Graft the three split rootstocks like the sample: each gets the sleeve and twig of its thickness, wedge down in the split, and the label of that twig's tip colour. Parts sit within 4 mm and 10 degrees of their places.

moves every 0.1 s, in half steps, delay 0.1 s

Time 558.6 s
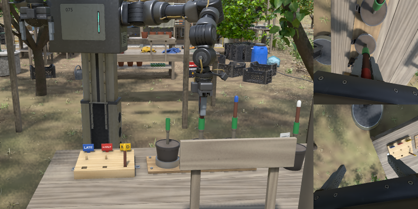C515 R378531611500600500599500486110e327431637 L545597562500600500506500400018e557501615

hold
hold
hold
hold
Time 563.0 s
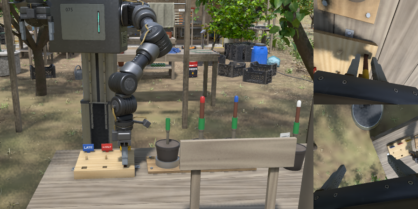C515 R378531611500600500599500486110e327431637 L472638542500600497507497400029e501531583

hold
L500500500
L500500500498500501497
hold
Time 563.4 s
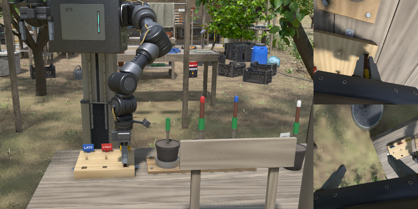C515 R378531611500600500599500486110e327431637 L472638542500600497507497400010e501530583

L501500502500500500500
hold
L500500500
hold
L500486500
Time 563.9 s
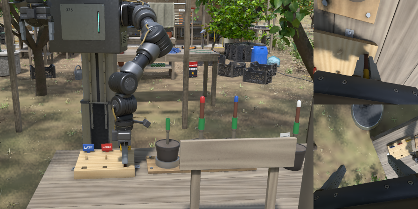C515 R378531611500600500599500486110e327431637 L472638542500600497507497400010e501530583

L500462500
L500438500500504500500
L501426502500510500500e524444493
L502426503500520500500e523438494
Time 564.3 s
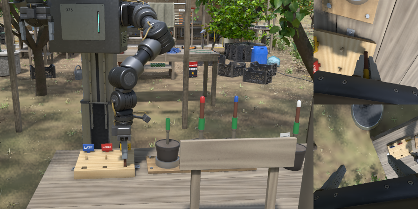C515 R378531611500600500599500486110e327431637 L472631542500600497506497400010e504526582

L507430503502530499500
L511436505502538499500
L516440506502542499500
L521442510502544499500
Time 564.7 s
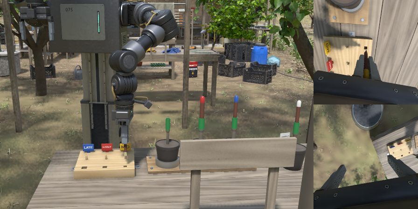C515 R378531611500600500599500486110e327431637 L473617543500600497487497401010e508514582

L525444512500542500500
L531446513500542500500
L535450515502542499500
L537452516502542499500
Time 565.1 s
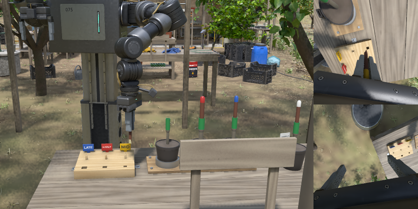C515 R378531611500600500599500486110e327431637 L479605545500600497455498411010e517503584

L538454517502542499500
L541456518502542499500e536454521
L545458520502542499500
L545460520502542499500
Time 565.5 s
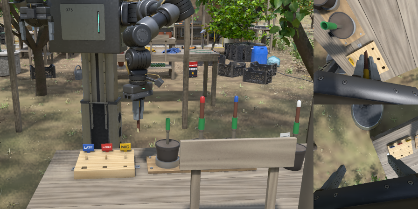C515 R378532611500600500599500486110e327432637 L487596549500600498431499428010e525494589

L545462520500542500500e549488529
L546464522500544500500
L551464521502544499500
L551466521502542499500
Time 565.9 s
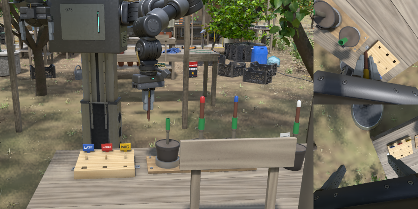C515 R378531611500600500599500486110e327431637 L496588553499600499413499451010e534490595

L549470522502542499500
L550476524502542499500
L553486524502542499500
L548504521500534500500
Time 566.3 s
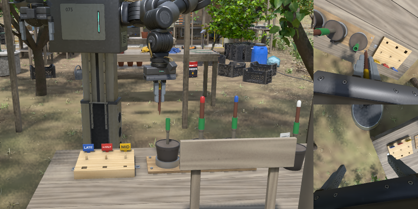C515 R378531611500600500599500486110e327431637 L506582557500600500402500479010e542487601

L531526513500522500500e523522516
L516530506500510500500e509528503
L506520501e506518501
Le503508501
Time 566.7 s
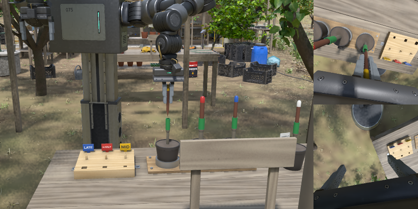C515 R378531611500600500599500486110e327432637 L512586560500600500400500492010e545491603

hold
L498498501
hold
hold
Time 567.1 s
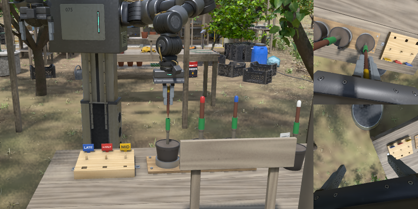C515 R378531611500600500599500486110e327431637 L512587560500600500400500492010e546492604

L499500503
L499504503
L499508503
L498512501
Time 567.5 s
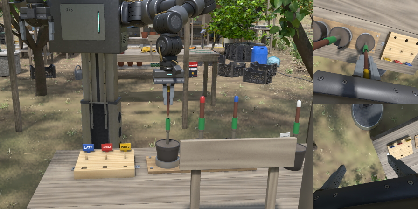C515 R378531611500600500599500486110e327431637 L512587560500600500400500492010e546492604

L500512500
L500512500
L500512500
L500512500
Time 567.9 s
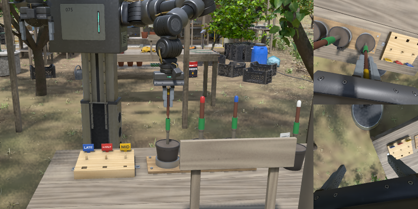C515 R378531611500600500599500486110e327431637 L512590560500600500400500492010e546493603

L500510500
L500510500
L500512500
L500512500
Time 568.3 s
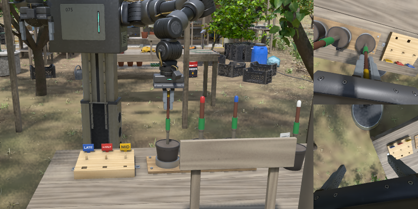C515 R378531611500600500599500486110e327431637 L512592560500600500400500492010e545495603

L498512501
L498510501
L500510500
L500510500e503514501
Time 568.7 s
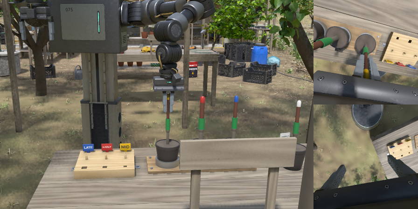C515 R378531611500600500599500486110e327431637 L512594560500600500400500492010e545496602

L500512500e503516501
L501512502e499516498
L500510500e499510498
L500506500
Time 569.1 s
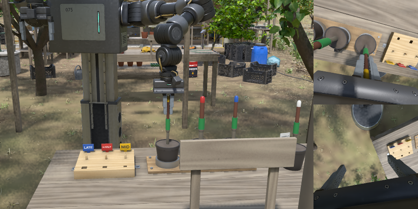C515 R378531611500600500599500486110e327431637 L512597560500600500400500492010e545499602

hold
hold
L500500500500500500519
hold
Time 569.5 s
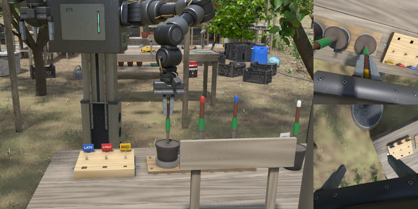C515 R378531611500600500599500486110e327431637 L512597560500600500400500492010e545499602

hold
hold
L498500501
hold
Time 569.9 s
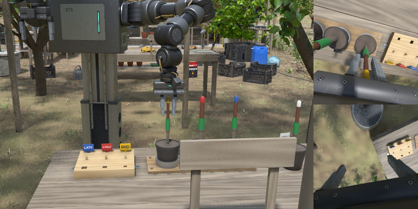C515 R378531611500600500599500486110e327431637 L512597560500600500400500492029e545499602

hold
hold
hold
hold
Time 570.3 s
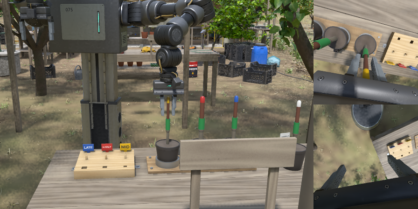C515 R378531611500600500599500486110e327431637 L512597560500600500400500492029e545499602

hold
hold
hold
hold
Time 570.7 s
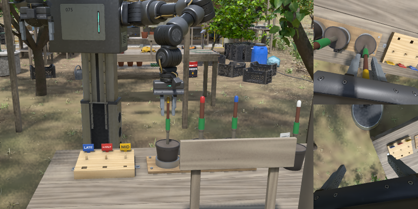C515 R378531611500600500599500486110e327431637 L512597560500600500400500492029e545499602

L498494526
L492492549
L475496559499494498500
L452506550498484497500
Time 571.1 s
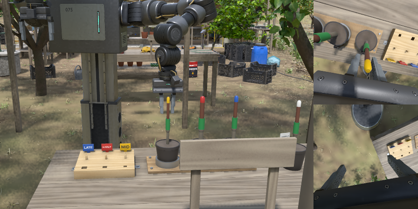C515 R378531611500600500599500486110e327431637 L510597567500600499400500491029e548499605

L434516535495472493500
L426522519493464493500
L427526506493460493500
L429526502493460493500e432512447
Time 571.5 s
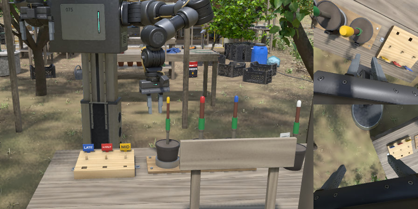C515 R378531611500600500599500486110e327431637 L497600572505600495405504469029e541502598

L427528504493458493500
L429526502493458493500
L429526502493458493500
L428526501493460493500
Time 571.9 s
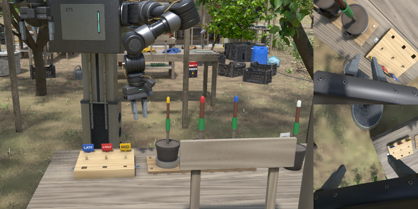C515 R378531611500600500599500486110e327431637 L482606572512599493418506443029e524506587

L428528501492460491500
L429526502492460491500e395514463
L427526504493460493500e386508469
L429524502493458493500e389514476
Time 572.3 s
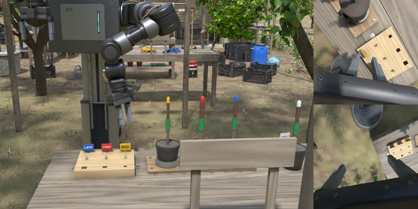C515 R378531611500600500599500486110e327431637 L468611573520598492437507423029e503509580

L429526502492458491500e399524484
L430528504492458491500e394524490
L429526502493460493500e393516496
L429526502491460494500e397518502
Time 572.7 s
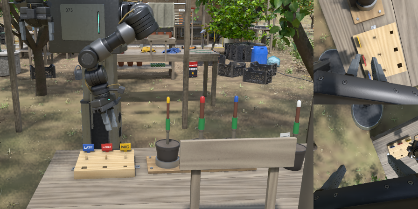C515 R378531611500600500599500486110e327431637 L454617573528596494462505407029e482513578

L429528502490460492500e402526509
L428528505492460491500e399522516
L430530504493460493500e400528520
L432532503493460493500e404534527
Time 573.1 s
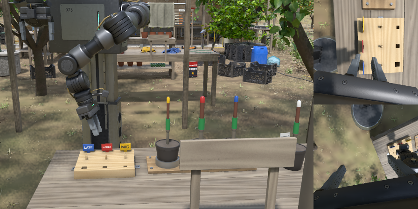C515 R378531611500600500599500486110e327431637 L440622574534594497490501401029e461519580

L442536503494468495500e423544529
L453536503495478496500
L475526503496488498500
L491510501
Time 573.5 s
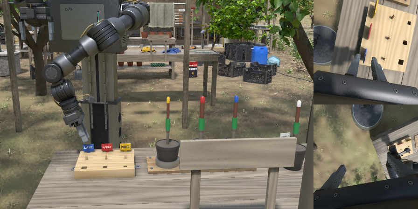C515 R378532611500600500599500486110e327431637 L430629575538593500507497400029e449526586

hold
hold
hold
L502522499500502500500
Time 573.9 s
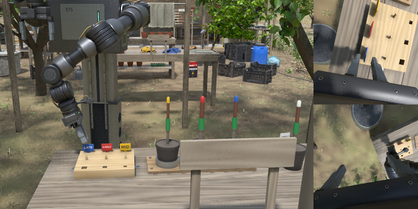C515 R378531611500600500599500486110e327431637 L430629574537593500507497400029e449527586

L502544499
L503552501503502501500
L503542501
L500524500
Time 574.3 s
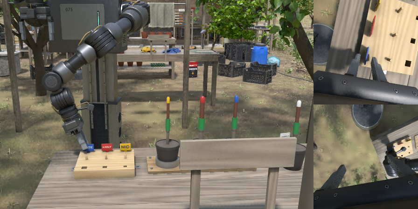C515 R378531611500600500599500486110e327431637 L430638574538593501506498400029e447533588

L498510501
hold
L501500502499500498470
hold
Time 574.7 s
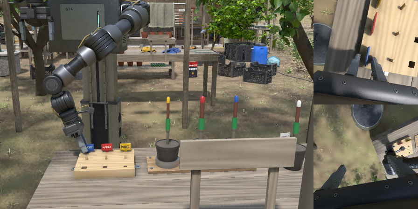C515 R378531611500600500599500486110e327431637 L430639574538593500506498400029e446534589

L500500500
hold
hold
hold
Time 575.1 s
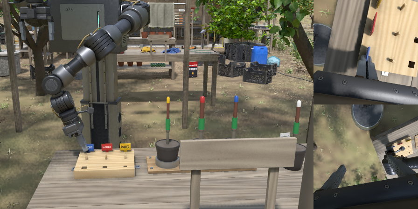C515 R378531611500600500599500486110e327431637 L430639574538592500506498400002e446534589

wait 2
L500474500
L503446501
L507416500e530428470
L521404503501500502500e532406466
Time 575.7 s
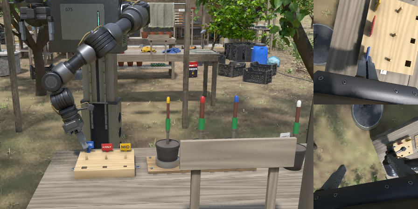C515 R378532611500600500599500486110e327431637 L430632574538593500506497400002e449527586

L552412505e560410464
L585432507e581424466
L608460509e595448472
L617476508502500499500e600462480
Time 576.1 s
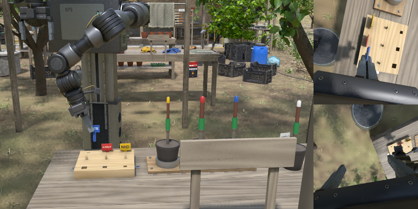C515 R378532611500600500599500486110e327431637 L442617575537593500506497400002e464511579

L622490509e604480485
L619496508e606486493
L618498509e603488498
L618496509e603482505
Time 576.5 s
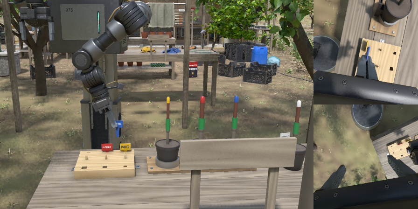C515 R378532611500600500599500486110e327432637 L466615577537593500506498400002e485507577

L618496509
L618498509502500499500
L619498511e615500526
L618498509e621504536
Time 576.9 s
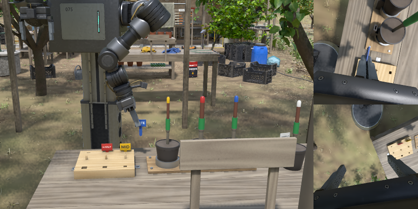C515 R378532611500600500599500486110e327431637 L489614579537593501506499400002e507505581

L618496509
L618496509
L616496510500498500500e610500558
L615498509e612512571
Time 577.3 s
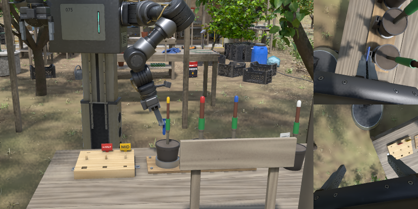C515 R378531611500600500599500486110e327431637 L513614580538593501506499400002e530505591

L617498508502500499500
L618498509e592508575
L618496509e587510581
L619498511
